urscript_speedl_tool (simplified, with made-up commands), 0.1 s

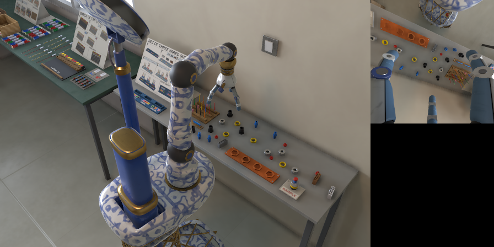R 146 1003 1311, 0 100 0, -62 0 79, 142, tips 0 -82 147, 71 41 147, -71 41 147. Base. Camera 2099, -3 66 75, 100 4 0

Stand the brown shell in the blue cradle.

speedl(in_tool([0.000, 0.000, 0.000, 0.00, 0.00, 0.00]), a=5)
rq_move(0)
set_thumb([0.000, 0.000, 0.000])
set_index([0.000, 0.000, 0.000])
set_middle([0.000, 0.000, 0.000])
set_base([0.112, -0.161, 0.36])
